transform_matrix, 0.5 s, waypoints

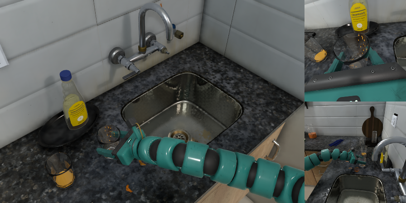R 818 -451 51, 81 -40 -42, -44 -90 0, 69. Camera 638 101 806, 5 -70 -71, -100 -7 0
matrix: 0.380 -0.441 0.814 0.818 -0.183 -0.898 -0.401 -0.451 0.907 0.004 -0.421 0.051; gripper: 0.069

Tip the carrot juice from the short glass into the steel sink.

matrix: 0.379 -0.441 0.813 0.819 -0.183 -0.898 -0.401 -0.450 0.907 0.003 -0.421 0.050; gripper: 0.109
